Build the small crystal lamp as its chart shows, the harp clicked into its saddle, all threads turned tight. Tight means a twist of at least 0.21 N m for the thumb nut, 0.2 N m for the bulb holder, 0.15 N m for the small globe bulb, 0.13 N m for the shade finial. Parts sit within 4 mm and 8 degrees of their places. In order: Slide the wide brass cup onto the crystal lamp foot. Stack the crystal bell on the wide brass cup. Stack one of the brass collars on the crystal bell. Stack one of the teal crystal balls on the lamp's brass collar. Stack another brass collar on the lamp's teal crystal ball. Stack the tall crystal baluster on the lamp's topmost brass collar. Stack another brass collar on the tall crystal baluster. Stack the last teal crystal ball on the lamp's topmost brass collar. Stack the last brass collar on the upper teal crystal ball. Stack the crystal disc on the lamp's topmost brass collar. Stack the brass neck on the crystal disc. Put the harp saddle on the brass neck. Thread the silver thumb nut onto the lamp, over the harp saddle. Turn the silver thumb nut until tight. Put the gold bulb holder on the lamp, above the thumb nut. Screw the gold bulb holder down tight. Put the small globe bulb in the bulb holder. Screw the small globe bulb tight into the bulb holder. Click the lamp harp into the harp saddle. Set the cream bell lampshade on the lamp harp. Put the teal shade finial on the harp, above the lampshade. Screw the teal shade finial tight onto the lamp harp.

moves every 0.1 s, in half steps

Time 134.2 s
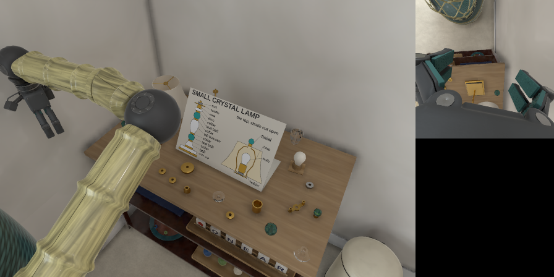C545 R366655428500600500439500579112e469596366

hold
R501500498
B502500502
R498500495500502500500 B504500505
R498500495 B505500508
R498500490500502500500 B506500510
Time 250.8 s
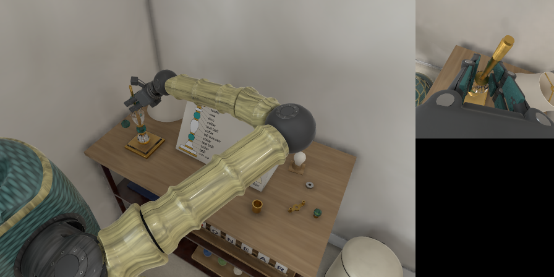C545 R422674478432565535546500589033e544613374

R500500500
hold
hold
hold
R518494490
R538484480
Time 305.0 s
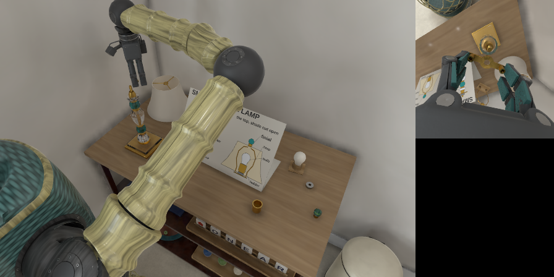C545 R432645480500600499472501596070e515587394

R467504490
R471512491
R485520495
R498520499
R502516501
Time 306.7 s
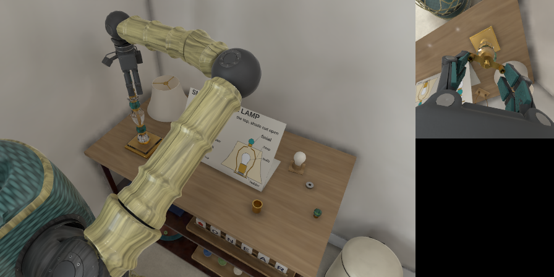C545 R426655479500600499472501596070e514590397

hold
R500502500
hold
hold
R500500500
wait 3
R500500500500500500516
hold
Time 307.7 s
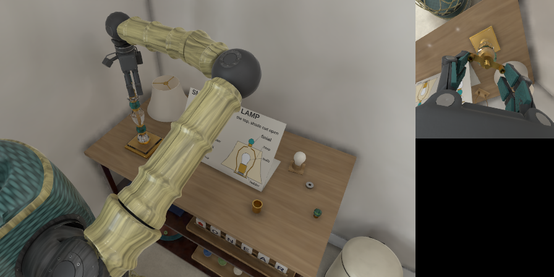C545 R427655479500600499472501596073e514591397

hold
hold
hold
hold
R498480499
R503460499500498500496
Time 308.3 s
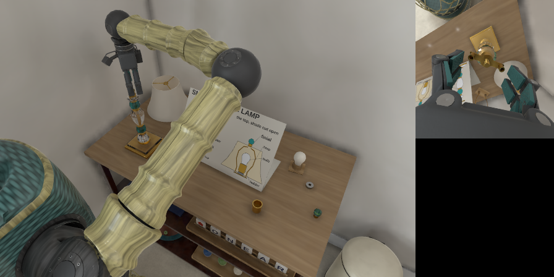C545 R427652479500600500471500596086e514590397

R519452493500494500500
R540462485500488500489
R566482475500478500500
R586500466500472500492
R596508462500470500500
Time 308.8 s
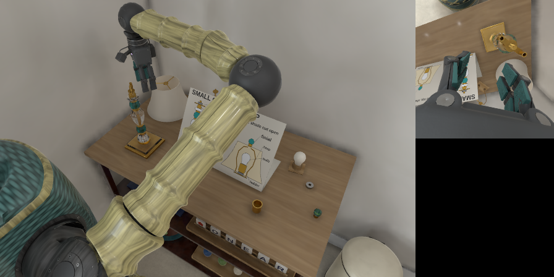C545 R443646472500600500454500589066e523589387

R597510460500470500492
R597514460498472499500
R597516460498474499492
R598518459498478499500
R596520458501482498494e558532430
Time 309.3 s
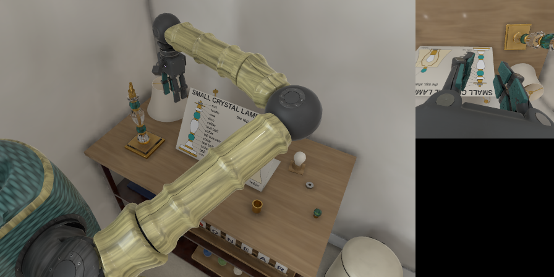C545 R469651461500600500434500575047e542597368

R593522459501486498500e554534430
R591524458498488499500
R594524457498488499500
R594524457498490499500
R594526457498490499500
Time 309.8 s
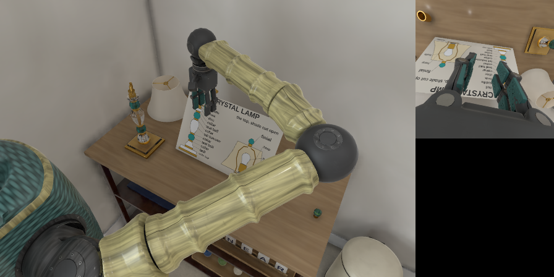C545 R495657449500600500426500567044e555605348

R592526456500490500500
R592526456500488500500e532534424
R592524456499488497500e528536429
R593524459499490497500
R591524458500490500500
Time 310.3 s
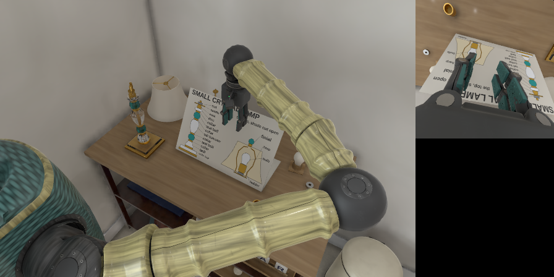C545 R521665437500600500419500559044e563614327

R592524456500490500500
R592526456498490499500
R593526459499488497500
R593524459501488498500e509528436
R592524456500490500500e507528442
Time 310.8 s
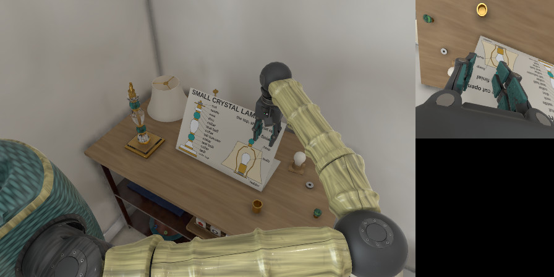C545 R547672424499600500413499550044e566620308

R592526456500490500500e504524447
R592530461499490497500
R588536465499490497500
R585548473501492498500
R582562480501494498500
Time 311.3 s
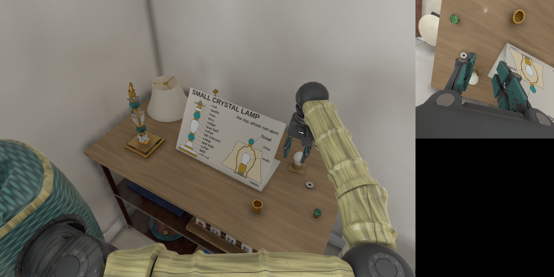C545 R571683415499600500409499542044e567626295

R572574491501494498500
R561584501
R550590510e503532517
R546592514e504534526
R539588515e503528528
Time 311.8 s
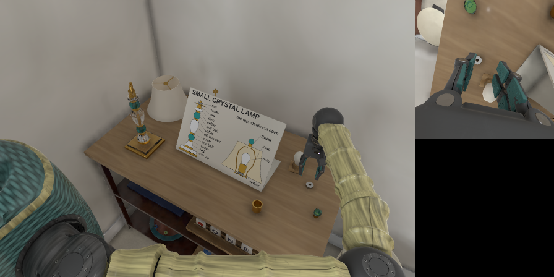C545 R587707415499600499408499540044e567634297

R533578515e502524525
R523558513501500498500
R515538511
R506518507
hold
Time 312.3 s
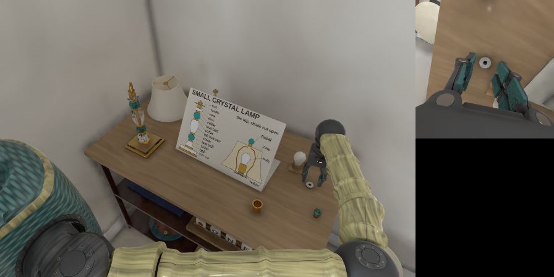C545 R593718418500600500408500540044e568638302

hold
hold
hold
R500520500
R498540499
R497546501
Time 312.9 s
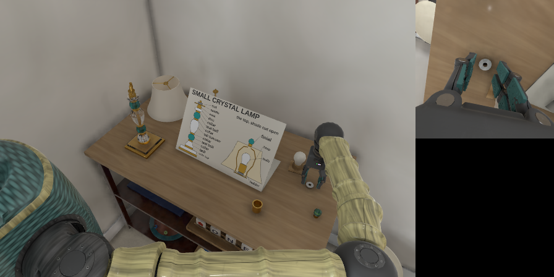C545 R592723417500600500408500540044e568640303

R499536502
R497520501
R497508501500500500500
hold
hold
